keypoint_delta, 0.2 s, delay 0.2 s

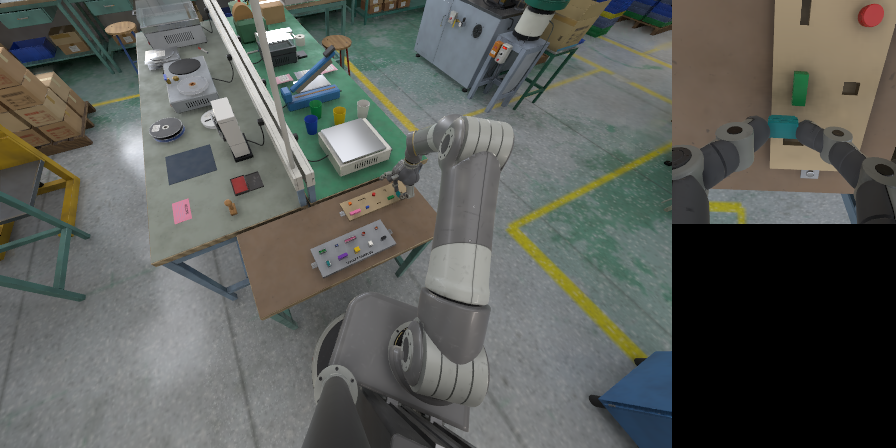R 292 820 644, 0 100 1, -44 -1 90, 20, tips 0 -24 176, 30 106 170, 0 20 178, -30 106 171. Base. Head 20 60. Camera 884, 0 87 50, 100 0 0

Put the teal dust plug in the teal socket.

R431487430493500511506500485t500507498i500491505m500489497r500493504 B500500500
